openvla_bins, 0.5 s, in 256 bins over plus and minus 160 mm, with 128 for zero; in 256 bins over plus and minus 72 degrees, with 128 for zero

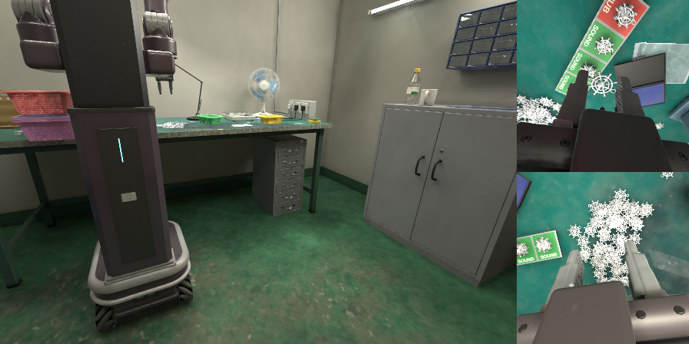R -556 -483 1411, -16 75 65, 91 -15 39, 50. L -809 -409 1336, -2 93 37, -74 -26 62, 35. Base. Camera 963, 2 -95 -32

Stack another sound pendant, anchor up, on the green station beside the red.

163 204 163 92 149 127 136 126 182 151 123 127 127 78 128 128 128
